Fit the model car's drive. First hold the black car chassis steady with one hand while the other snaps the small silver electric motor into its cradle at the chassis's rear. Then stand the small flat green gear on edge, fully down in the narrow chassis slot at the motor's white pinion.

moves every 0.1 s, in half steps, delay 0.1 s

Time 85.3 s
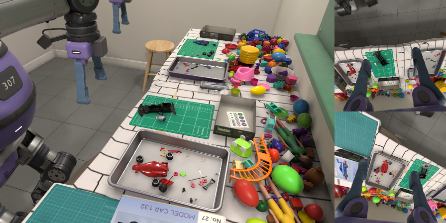C535 R455576379500600500513500599100e403531318 L456571485500600500513500599100e407528547

hold
R500504500 L500504500
R500514500e500514500 L500514500e500514500
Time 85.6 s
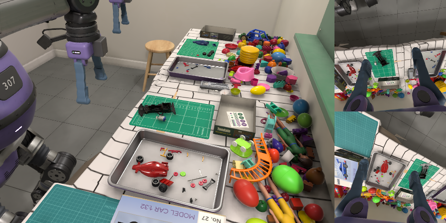C535 R455577379500600500513500599100e403531318 L456571485500600500513500599100e407528548

R500528500e500528500 L500528500e500528500
R500538500e500538500 L500540500e500538500
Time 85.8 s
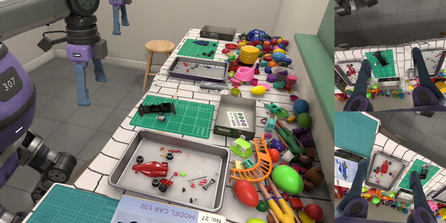C535 R454579379500600500513500599100e403532318 L456573485500600500513500599100e407530548

R500548500e500544500 L500548500e500544502
R500550500e500546498 L500550500e500546502
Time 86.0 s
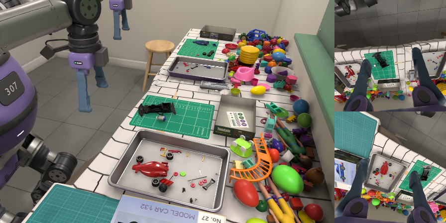C535 R454585379500600500513500599100e403539318 L456580485500600500513500599100e407536548

R502544500e500542500 L500544500e500542500
R500540500e500540500 L500540500e500540500
